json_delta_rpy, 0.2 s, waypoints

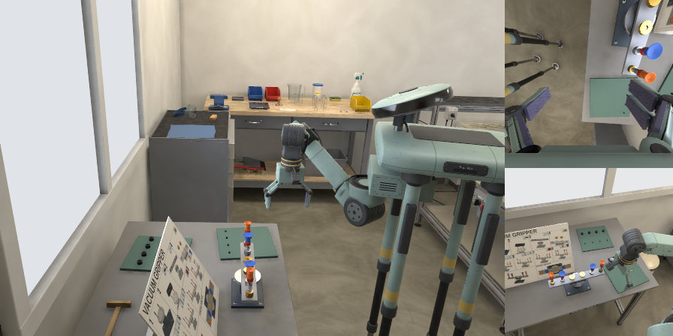R 485 169 238, 1 0 -100, 94 34 1, 119. Base. Camera 345 1441 860, 19 -91 -36, -98 -22 4

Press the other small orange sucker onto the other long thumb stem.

{"arm": {"position": {"x": -9.4, "y": -3.2, "z": -7.0}, "rotation": {"roll": -0.1, "pitch": 0.6, "yaw": 0.0}, "grip": 1.00}}
